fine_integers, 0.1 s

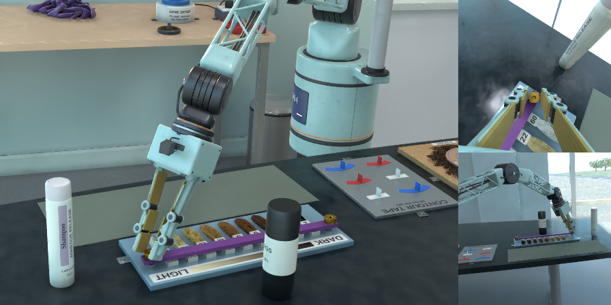R 863 898 66, 40 24 -88, 54 -84 1, 33. Camera 1170 2195 839, -31 -87 -39, -95 32 5
86316,89762,6557,-28137,-8254,-7068,3346

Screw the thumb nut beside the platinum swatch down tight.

86301,89781,6657,-26672,-10921,-6628,3343
